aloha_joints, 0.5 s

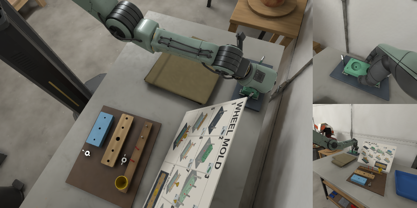R joints 59 50 43 24 -56 -1, 590 -625 47, 34 22 -91, 54 -84 0, 31, tips 19 22 149, 19 90 150, 8 53 76, -14 51 68. Torso joints 588. Base. Camera 120 -783 714, 13 39 -91, 85 -52 -10
[1.030, 0.869, 0.750, 0.427, -0.977, -0.011, 0.27, 0.019, 0.022, 0.149, 0.019, 0.090, 0.150, 0.008, 0.053, 0.076, -0.014, 0.051, 0.068, 0.588, 0.000, 0.000, 0.000]

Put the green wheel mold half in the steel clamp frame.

[1.029, 0.872, 0.720, 0.433, -0.951, -0.023, 0.15, 0.019, 0.023, 0.149, 0.019, 0.089, 0.150, 0.008, 0.053, 0.076, -0.014, 0.050, 0.069, 0.588, 0.000, 0.000, 0.000]
